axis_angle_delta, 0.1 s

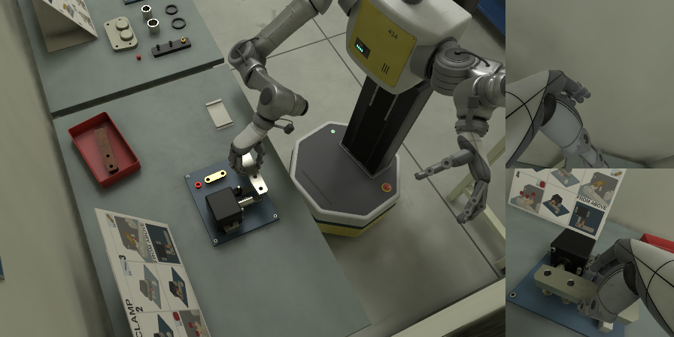R 629 47 109, 6 30 -95, 98 -19 0, 30, tips 15 27 134, 25 73 136, 7 73 135, -12 73 131. L 448 479 441, 89 2 -45, 10 -98 15, 104, tips 9 10 133, 25 -112 135, 6 -113 135, -11 -113 131. Base. Camera 1030 559 1282, -30 -38 -87, -81 59 3

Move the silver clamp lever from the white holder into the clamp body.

right position: 0.0 -0.1 0.3; rotation: 0.74 -0.55 0.40 0.1; gripper: 1.5; thumb: 0.3 4.0 -1.6; index: -0.3 -2.6 -0.9; middle: 0.0 -1.1 -0.4; ring: 0.0 -0.6 -0.2
left position: 0.0 0.0 0.0
